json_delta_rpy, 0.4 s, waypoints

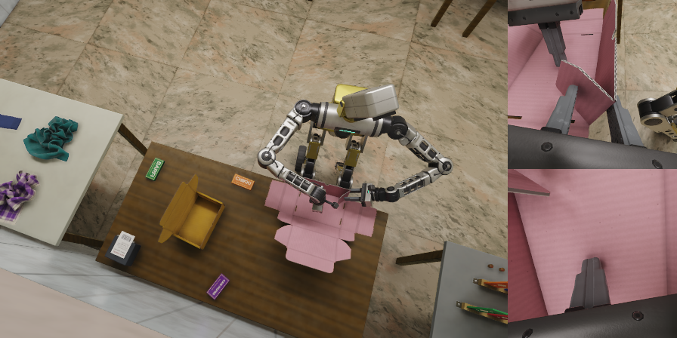R 434 -44 796, -1 18 -98, 100 -1 -2, 0. L 361 78 831, 9 -89 -45, -95 6 -31, 36. Base. Camera 843 -202 2440, -31 -13 -94, -22 97 -6

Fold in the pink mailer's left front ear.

{"right": {"position": {"x": -3.4, "y": -1.8, "z": -18.0}, "rotation": {"roll": -0.3, "pitch": 1.0, "yaw": 0.1}}, "left": {"position": {"x": 47.1, "y": 75.1, "z": 13.2}, "rotation": {"roll": -0.7, "pitch": 6.3, "yaw": 2.0}, "grip": 0.00}}
